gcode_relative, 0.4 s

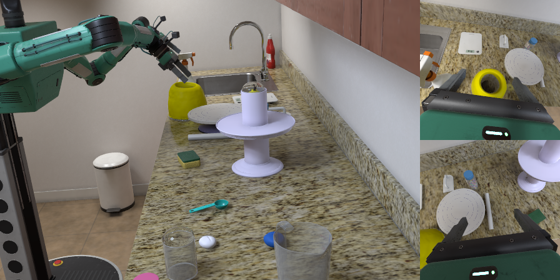R 656 115 276, 64 -1 -77, 2 -100 3, 110. L 553 530 303, 74 -1 -67, -2 -100 0, 110. Base. Camera 946 -1768 687, -11 93 -34, 99 9 -8

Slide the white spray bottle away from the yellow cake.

T1 G91 G1 X0.3 Y0.5 Z-0.2
T2 G91 G1 X0.3 Y0.5 Z-0.4
M100 (base) -35.0 101.1 -1.3
